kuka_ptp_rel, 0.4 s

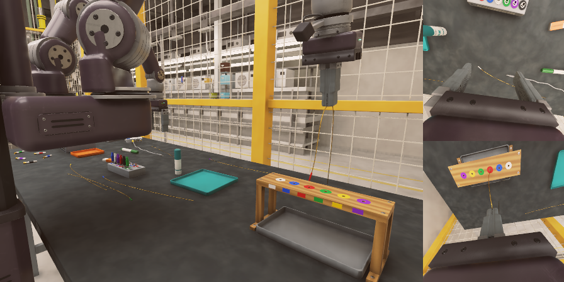R joints 47 18 16 99 10 41 -51, 363 -476 286, 17 -1 -99, 6 100 0, 0. L joints 8 32 22 96 0 30 -8, 455 243 158, 0 0 -100, 0 100 0, 94. Torso joints 778. Base. Camera -174 -625 295, 74 65 -19, 66 -75 -1

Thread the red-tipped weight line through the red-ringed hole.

R: PTP_REL {A1 0.01, A2 0.24, A3 0.30, A4 0.08, A5 0.13, A6 -0.61, A7 -0.18}
R: GRIP(2.0)
